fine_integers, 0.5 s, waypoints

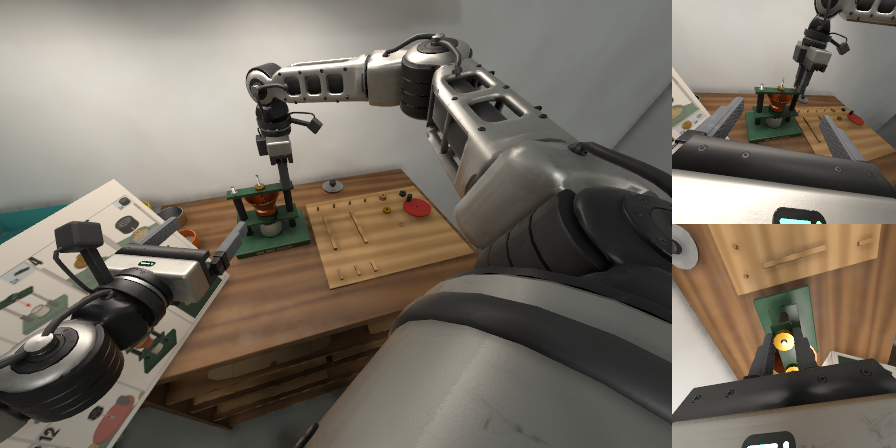R 538 -305 182, 0 0 -100, -87 48 0, 26. L 431 -88 241, 63 -76 -17, -77 -64 0, 106. Base. Head -44 44. Camera 99 -57 501, 52 -50 -69, -70 -72 0
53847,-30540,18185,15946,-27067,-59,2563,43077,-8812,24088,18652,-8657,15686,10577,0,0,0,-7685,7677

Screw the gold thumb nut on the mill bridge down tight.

53879,-30569,18186,14546,-27845,-58,0,43095,-8833,24089,18652,-8657,15684,10577,1,1,-2,-7677,7673
